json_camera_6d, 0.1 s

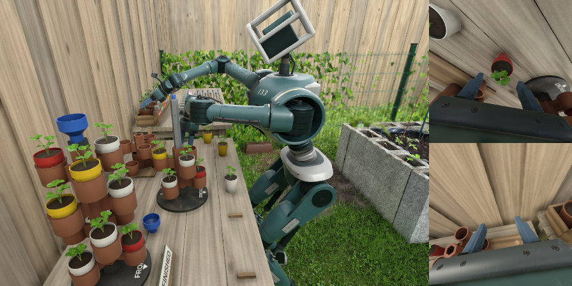R -365 -203 1277, -83 53 20, -5 -42 91, 62. L -140 8 1186, -20 94 28, 54 34 -77, 72. Base. Camera 611, -2 -91 -41
{"right": {"position": [-0.365, -0.203, 1.277], "rotation": [-0.563, -0.739, -0.371, -0.048, -0.418, 0.907], "gripper": 0.062}, "left": {"position": [-0.140, 0.008, 1.186], "rotation": [0.819, 0.006, 0.573, 0.538, 0.340, -0.772], "gripper": 0.072}, "base": [0.000, 0.000, 0.000]}

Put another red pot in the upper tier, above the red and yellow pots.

{"right": {"position": [-0.365, -0.202, 1.277], "rotation": [-0.563, -0.739, -0.371, -0.048, -0.418, 0.907], "gripper": 0.062}, "left": {"position": [-0.139, 0.034, 1.197], "rotation": [0.819, 0.005, 0.574, 0.539, 0.339, -0.771], "gripper": 0.072}, "base": [0.000, 0.000, 0.000]}
